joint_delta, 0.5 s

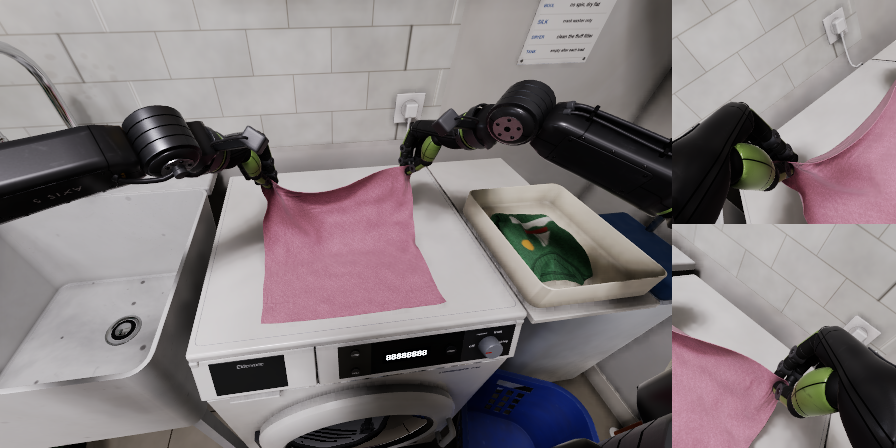R joints 90 75 -77 107 75 -53 35, 541 -324 1008, 23 19 -95, 97 7 25, 0, tips 15 44 122, 21 55 125, 4 54 124, -12 51 122, -28 53 109. L joints 103 24 -97 92 -114 42 -120, 579 -53 1012, 17 -32 -93, -85 43 -30, 0, tips 10 -41 124, 21 -49 125, 4 -52 127, -13 -47 122, -28 -49 110. Torso joints 342. Base. Head -18 42. Camera 103 -28 1317, 71 -23 -67, -31 -95 0

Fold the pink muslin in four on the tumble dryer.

R496489501482499505493500t501507497i499493497m500499499r500500500l500500500 L496490500475509492483500t506483494i500508497m501508496r500500500l500500500 B500500500
